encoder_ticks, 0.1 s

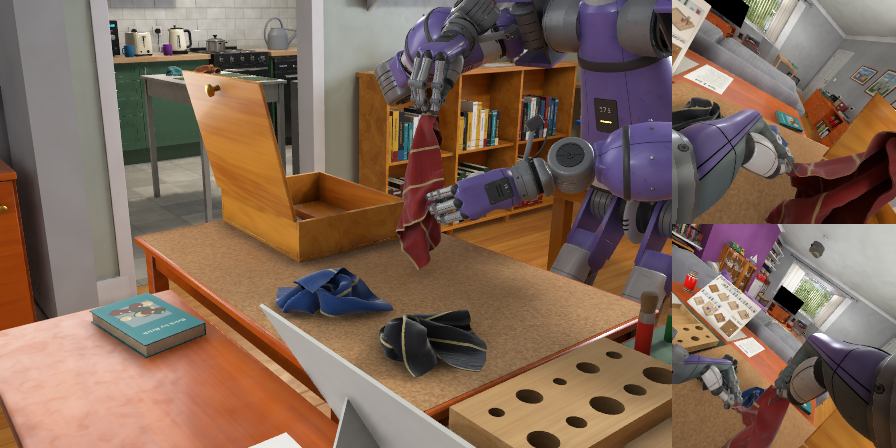R joints 84 32 -54 131 31 -93 55, 489 -27 1088, 30 9 -95, 90 29 32, 0, tips 13 42 123, 20 52 126, 4 55 124, -12 48 121. L joints 68 50 -71 109 18 -19 124, 524 22 943, 10 -92 -38, -98 -16 11, 0, tips 13 -42 125, 22 -49 125, 4 -48 126, -13 -47 122. Torso joints 455. Base. Camera 1264 825 1239, -53 -79 -30, -83 56 -1
3001,2417,1436,3542,2401,987,2674,0,13,42,123,20,52,126,4,55,124,-12,48,121,2819,2612,1236,3283,2257,1833,3459,0,13,-42,125,22,-49,125,4,-48,126,-13,-47,122,455,0,0,2048

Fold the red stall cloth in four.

2993,2448,1455,3542,2458,1039,2623,0,18,68,111,19,31,116,5,51,121,-12,48,121,2975,2647,1087,3280,2393,1868,3384,0,18,-71,110,19,-31,117,5,-39,121,-13,-47,122,454,0,0,2048
